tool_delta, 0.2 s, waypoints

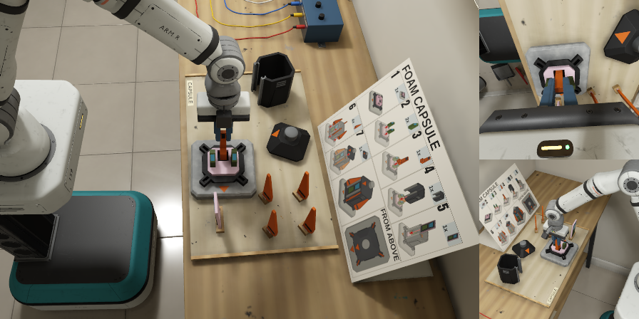R -4 789 501, 0 99 -11, 100 0 5, 13. Base. Camera 911, 4 87 48, 100 -4 0

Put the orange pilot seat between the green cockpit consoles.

R496499501500508500488 B500500500
